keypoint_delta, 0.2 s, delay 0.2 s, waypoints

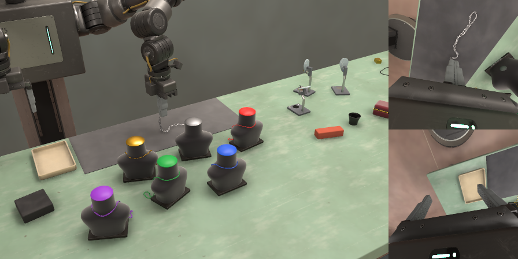R -537 530 974, 0 100 0, 92 0 40, 110. L -121 615 1100, 0 100 1, 62 0 -79, 0. Camera 684, -2 53 85, 100 3 0

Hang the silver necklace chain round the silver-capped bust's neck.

R500500500 L475540490494500498502500502
